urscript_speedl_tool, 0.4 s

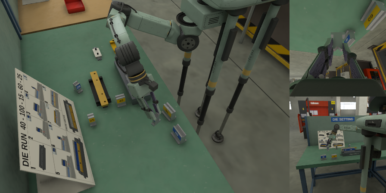R 34 692 531, 38 86 -36, 73 -3 69, 23. Base. Camera 824, 0 75 66, 100 0 0

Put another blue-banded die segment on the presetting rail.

speedl(in_tool([0.197, 0.059, -0.157, 0.12, 0.00, 0.25]), a=5)
rq_move(228)
set_base([0.000, 0.000, 0.000])
